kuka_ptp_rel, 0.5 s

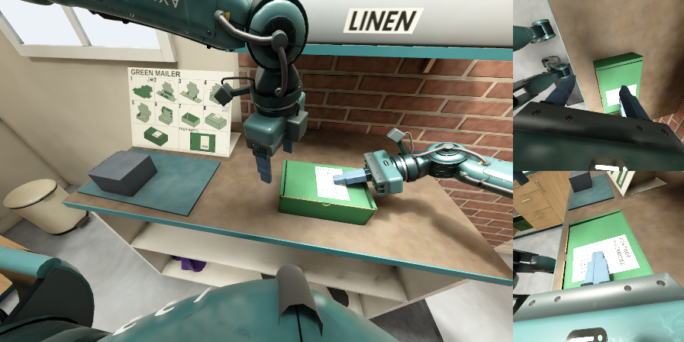R joints 87 61 -99 98 -29 51 -81, 467 -144 86, 2 89 -45, 100 -3 -2, 0. L joints 137 19 -113 109 -57 67 143, 385 19 192, 17 -9 -98, 90 -40 19, 80. Torso joints 293. Base. Head 10 42. Camera 111 15 408, 73 13 -67, 17 -99 0

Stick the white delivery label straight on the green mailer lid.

R: PTP_REL {A1 -0.27, A2 4.92, A3 -0.33, A4 8.03, A5 -2.15, A6 -2.94, A7 1.71}
R: GRIP(0.3)
L: PTP_REL {A1 0.01, A2 0.11, A3 -0.02, A4 0.08, A5 -0.02, A6 -0.03, A7 -0.02}
